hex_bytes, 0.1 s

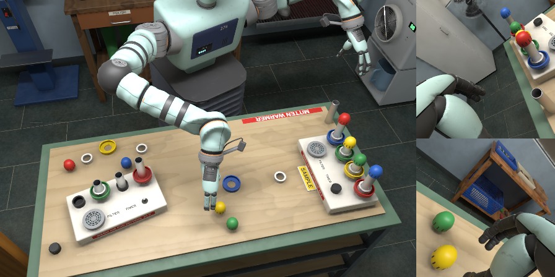R 10 857 469, -1 100 0, -16 0 -99, 41, tips 13 12 104, 20 66 105, 6 66 105. L 456 734 883, 0 100 0, -53 0 85, 81, tips 13 10 103, 18 -89 104, 3 -90 105. Base. Camera 1806, 0 79 62, 100 0 0

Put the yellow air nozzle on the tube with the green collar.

8497FC8598008008007C8800800800800800800800800800800800800800800800000800800800800800800800800800800800800
